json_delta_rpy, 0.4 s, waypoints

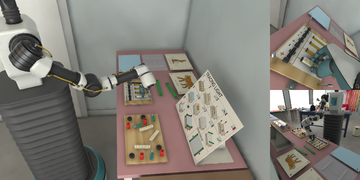R 580 -90 31, 0 3 -100, 34 94 2, 10, tips 14 32 124, 23 58 125, 6 57 125, -10 43 56, -22 42 51. Base. Camera 105 -1029 906, 32 71 -62, 91 -41 1

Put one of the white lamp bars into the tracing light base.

{"arm": {"position": {"x": -0.9, "y": 0.2, "z": -13.0}, "rotation": {"roll": -0.1, "pitch": 0.0, "yaw": -0.1}, "grip": 0.01, "thumb": {"thumb_x": 2.6, "thumb_y": 28.2, "thumb_z": -11.1}, "index": {"index_x": -2.2, "index_y": -13.2, "index_z": -5.4}, "middle": {"middle_x": -0.3, "middle_y": -12.6, "middle_z": -6.7}, "ring": {"ring_x": -0.2, "ring_y": -0.6, "ring_z": 0.5}, "little": {"little_x": 0.5, "little_y": -0.4, "little_z": 0.1}}}
